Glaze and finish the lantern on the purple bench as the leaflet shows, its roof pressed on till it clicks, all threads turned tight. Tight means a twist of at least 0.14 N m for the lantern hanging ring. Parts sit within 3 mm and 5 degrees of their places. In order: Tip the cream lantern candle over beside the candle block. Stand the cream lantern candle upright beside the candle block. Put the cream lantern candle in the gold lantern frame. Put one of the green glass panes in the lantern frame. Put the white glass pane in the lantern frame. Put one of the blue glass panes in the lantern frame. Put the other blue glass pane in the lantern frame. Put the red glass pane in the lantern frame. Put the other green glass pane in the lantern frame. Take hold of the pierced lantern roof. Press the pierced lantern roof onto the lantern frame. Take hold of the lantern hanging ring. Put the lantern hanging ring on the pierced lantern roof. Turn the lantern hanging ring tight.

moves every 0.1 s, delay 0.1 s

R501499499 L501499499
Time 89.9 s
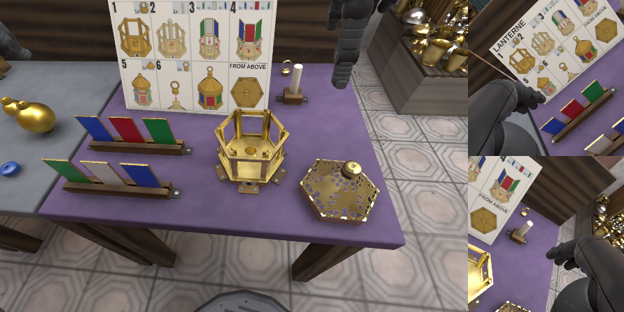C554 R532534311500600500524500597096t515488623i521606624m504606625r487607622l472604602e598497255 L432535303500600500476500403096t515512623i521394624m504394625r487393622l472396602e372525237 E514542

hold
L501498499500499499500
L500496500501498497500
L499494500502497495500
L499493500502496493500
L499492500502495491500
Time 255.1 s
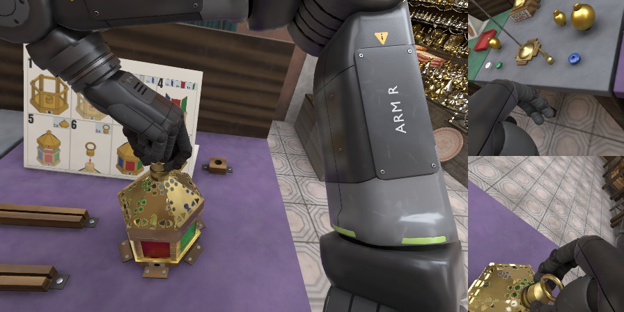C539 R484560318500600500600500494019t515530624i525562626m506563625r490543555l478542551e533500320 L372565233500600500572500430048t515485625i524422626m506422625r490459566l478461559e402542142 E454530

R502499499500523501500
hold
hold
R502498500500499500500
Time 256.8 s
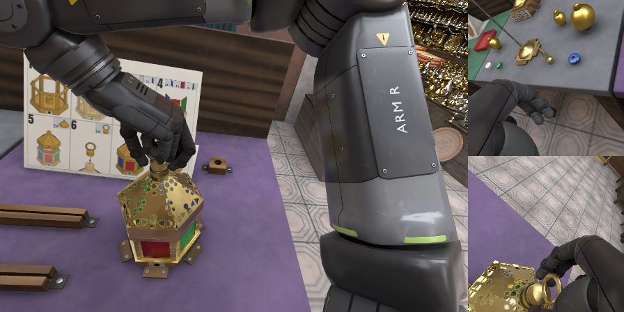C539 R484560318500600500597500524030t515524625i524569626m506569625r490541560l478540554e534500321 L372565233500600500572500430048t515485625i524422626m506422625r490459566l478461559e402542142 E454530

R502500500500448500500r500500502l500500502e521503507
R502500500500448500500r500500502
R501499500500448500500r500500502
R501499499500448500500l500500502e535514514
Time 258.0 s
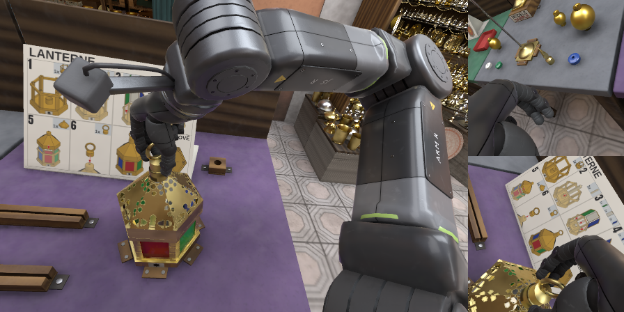C539 R484561318501600500425500566030t515524625i524570626m506569625r490540566l479539560e573523335 L371565233500600500572500430048t515485625i524422626m506422625r490459566l478461559e402542142 E454530

R501499500500467501500t500506500m500495500e515517500
R500499500500481500500t500505500i500493500m500494500
R501499499500494500500t500500499i499498499m500494499
R501499499499501500500t499502499i499497499m500499499
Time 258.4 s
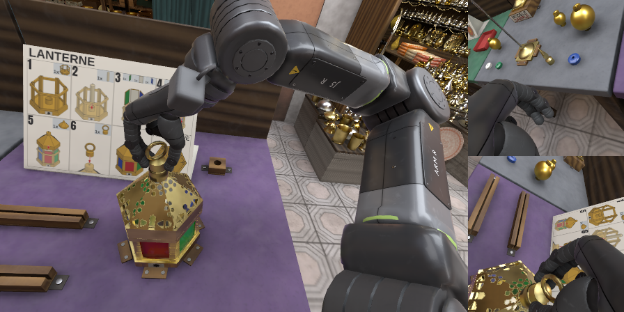C539 R483561318500600501403500524021t516528625i525563626m506564626r490540566l479539560e580532335 L371565234500600500572500430048t515485625i524422626m506422625r490459566l478461559e402542142 E454530

R501499499499504500500t500508498i499495498m500497498r500500499l500500499
R502499499500511500500t501514497i499492498m500495498r500500497l500500497
R502499499500521500500t501515496i499492498m500494498
R501499499500537500500r500500497l501500497
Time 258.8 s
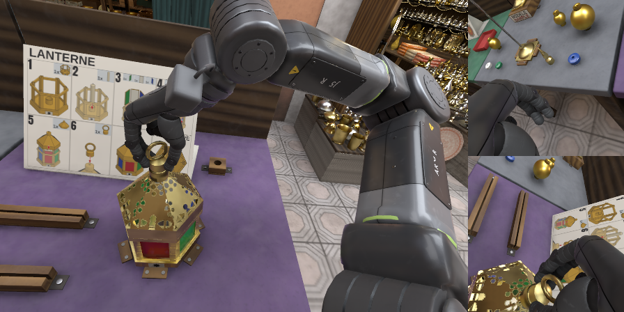C539 R484561318500600500405500531019t515529624i524563626m506564625r490540565l479539559e580531335 L371565233500600500572500430048t515485625i524422626m506422625r490459566l478461559e402542142 E454530

R501499500500550500500t502514496i498491497m500492497r500500497l501501498e471465495
R501499500500557500500r500500497l501501498
R501499500501557500500t503515496r500500497l500500498e453456488
R501499500501558500500m499492497r500500497l500500498
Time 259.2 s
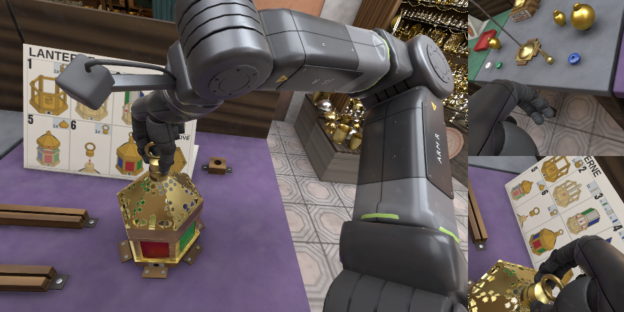C539 R484561318500600499440500580019t515530624i524563626m507564626r490540561l479540555e570519334 L371565233500600500572500430048t515485625i524422626m506422625r490459566l478461559e402542142 E454530

R501499500500558500500l500500498e449463482
R501499500500558500500r500501498l500501498
R502499500500558500500
R502499500500557500500e460486485
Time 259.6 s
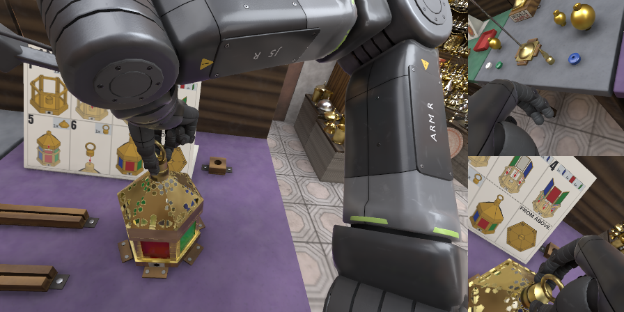C539 R484561318500600500516500599019t515530625i524563626m506563625r490540558l479541553e550505327 L372565233500600500572500430048t515485625i524422626m506422625r490459566l478461559e402542143 E454530

R502499500500558500500r499501499l500501499
R502498499500558500500e472492488
R502499500500558500500
R502499500500557500500t501516495r500501499l500500499e485497493
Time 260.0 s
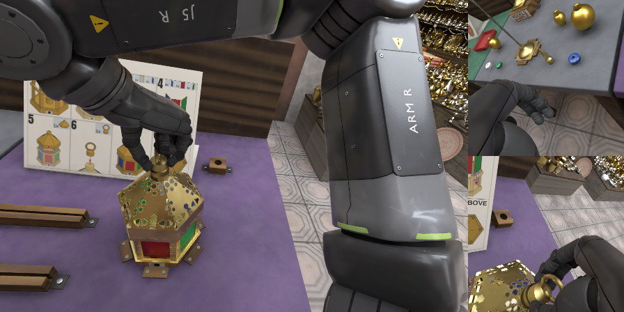C539 R484561318500600500582500558018t516530625i524563626m506563625r490541557l478542552e537500322 L372565233500600500572500430048t515485625i524422626m506422625r490459566l478461559e402542142 E454530

R502499499500556500500
R502498499500549500500
R502498499500539501500
R502499499500523501500e502499500
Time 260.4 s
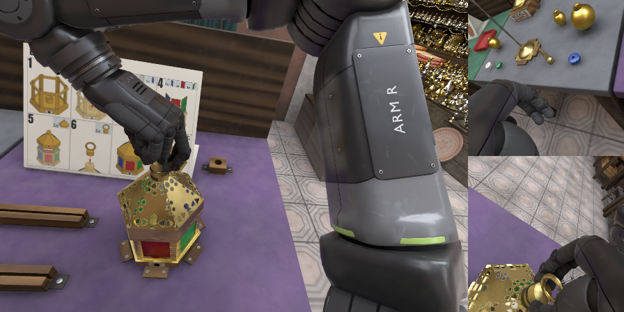C539 R484560317501600500598500480019t516529625i524562625m506563625r490542556l478542551e533500321 L372565233500600500572500430048t515485625i524422626m506422625r490459566l478461559e402542142 E454530

hold
R502498499500501500500
hold
hold
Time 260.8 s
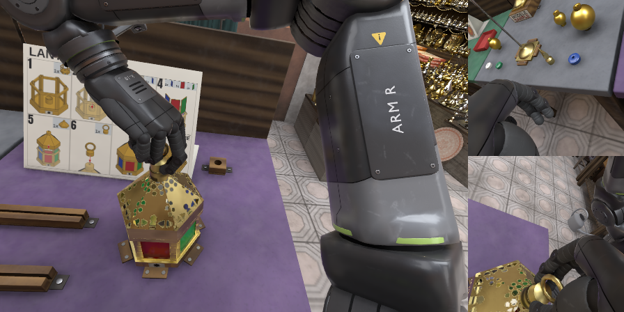C539 R484561318500600500594500466019t515529625i524562625m506562625r490542556l478542551e534500320 L372565233500600500572500430048t515485625i524422626m506422625r490459566l478461559e402542142 E454530

R501498499500500500500t500508498i499496499m500497499
R501498499500501500500t500499500i500499500m500499500
R502499499500500501500i500501500m500501500
R502499500500497501500t500499500i500502500m500502500
R501499500500490500500t500499500i500503500m500503500
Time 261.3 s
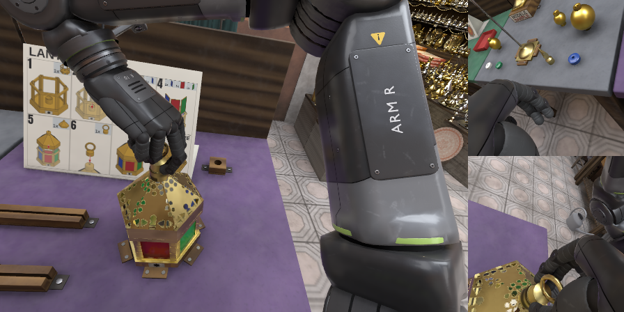C539 R484561317500600500594500465021t516527625i524563626m506563626r490542556l478542551e533500320 L372565233500600500572500430048t515485625i524422626m506422625r490459566l478461559e402542142 E454530

R501499501500482500500t500498500i500503500m500503500
R501499501500466500500t500496500i500505500m500504500r500500503l500499503
R501500501500452500500t500498500r500499504e501499499
R501500500500444500500r500497505l501498506
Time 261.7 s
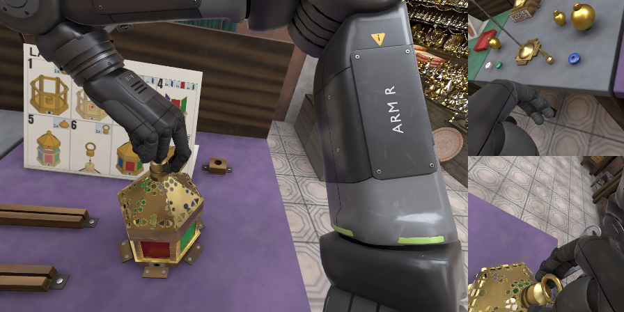C539 R484560318500600500599500490027t516525625i524567626m506567625r490542557l478542551e533500321 L372565233500600500572500430048t515485625i524422626m506422625r490459566l478461559e402542142 E454530

R501499500500442500500m500501500r500499505l500499503e512499502
R501498500500443500500r500500504l500500503
R500498500500442500500r500501503l500500502e524504508
R500499500500443500500r500500502
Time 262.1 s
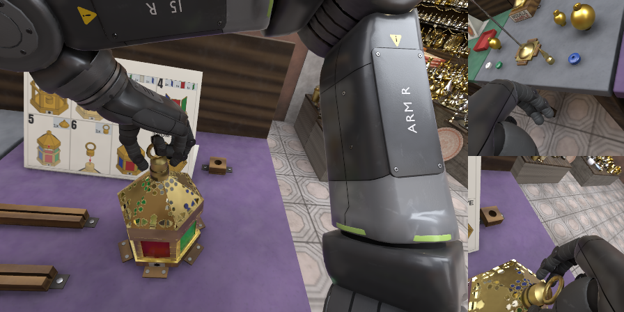C539 R484560318500600500571500571031t516524625i524570626m506569626r490541564l478540557e540501323 L372565233500600500572500430048t515485625i524422626m506422625r490459566l478461559e402542143 E454530

R500499499500443500500r500500502l501500501e536512514
R500500498500442500500l501500501
R501499498500444500500r500500501
R501500498500453500500e540524514
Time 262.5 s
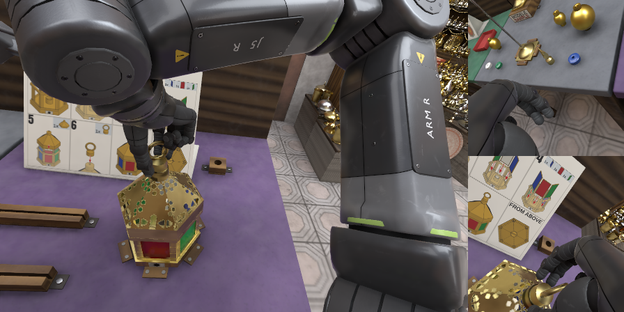C539 R483561318500600500509500600031t516524625i524570626m506569626r490541566l479540558e551505328 L372565233500600500572500430048t515485625i524422626m506422625r490459566l478461559e402542143 E454530

R501498499500464501500t499505500i500496500m500497500l500499501
R501492499500480501500t499507500i500494500m500494500
R501487499500492500500i500494500
R501484499t500505500i500494500m500494500
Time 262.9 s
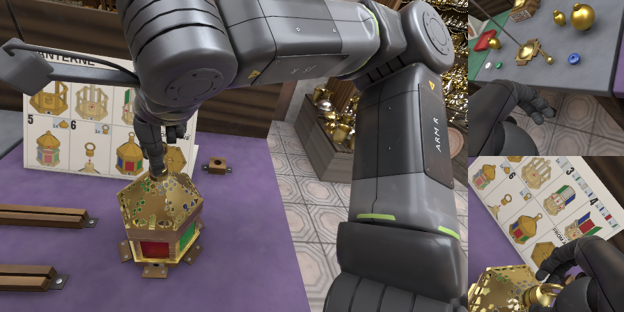C539 R483559317500600500458500591022t515528625i524565626m506566626r490540566l479539560e564513331 L371565233500600500572500430048t515485625i524422626m506422625r490459566l478461559e402542142 E454530

R501485499t501505498i499498499m500498498r500500499
R502490500t501510497i499494498m500495498r500500497l501501498
Rt500501500i500499500m500499500r500499500l501500500
Rr500500501
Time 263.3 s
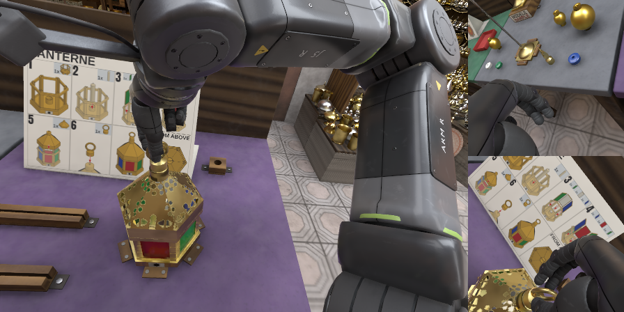C539 R483555317500600500457500590011t515535623i523561625m506561624r490540565l479539559e564512331 L371565233500600500572500430048t515485625i524422626m506422625r490459566l478461559e402542143 E454530

Rl500500501
hold
R501499499t500499500
hold
R501499500500501500500
R501499500500503500500
